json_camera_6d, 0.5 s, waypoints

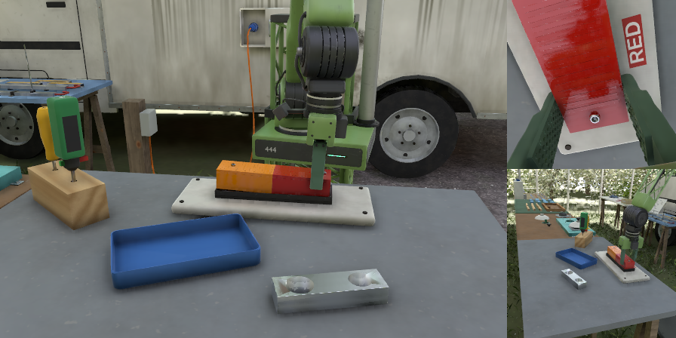R 122 23 864, -3 93 36, 16 -35 92, 53. Base. Camera 383, -1 -94 -35
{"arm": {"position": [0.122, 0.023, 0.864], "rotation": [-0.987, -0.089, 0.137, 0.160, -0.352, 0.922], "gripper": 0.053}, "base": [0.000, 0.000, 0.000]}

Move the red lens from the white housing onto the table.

{"arm": {"position": [0.121, -0.034, 0.843], "rotation": [-0.986, -0.096, 0.133, 0.159, -0.351, 0.923], "gripper": 0.044}, "base": [0.000, 0.000, 0.001]}
